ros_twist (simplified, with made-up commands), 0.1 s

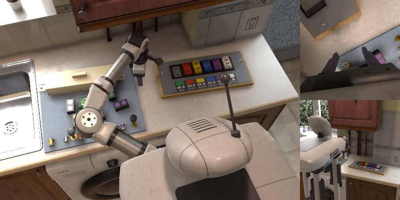R 730 6 94, 0 -1 -100, -93 36 -1, 70. Base. Camera -58 200 1252, 49 -14 -86, -30 -95 -1

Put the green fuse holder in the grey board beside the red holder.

twist: {linear: {x: -0.013, y: 0.230, z: -0.002}, angular: {x: 0.08, y: -0.02, z: -0.27}}
gripper: {position: 0.070}
cmd_vel: {linear: {x: 0.000, y: 0.000}, angular: {z: 0.00}}
